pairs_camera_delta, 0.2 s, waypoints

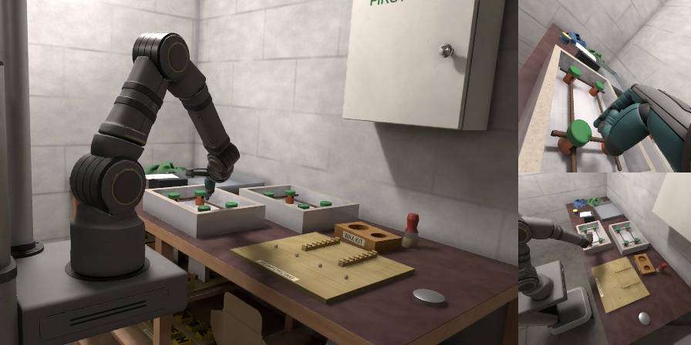R -145 71 1270, -19 87 46, -10 -48 87, 0, tips 17 37 67, 15 38 104, 5 37 63. Camera 1199, 6 -98 -17

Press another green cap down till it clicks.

position x=+40 y=-3 z=+30 rotation rx=-0.1 ry=+5.8 rz=+0.9 thumb thumb_x=+0 thumb_y=+0 thumb_z=+0 index index_x=+0 index_y=+0 index_z=+0 middle middle_x=+0 middle_y=+0 middle_z=+0
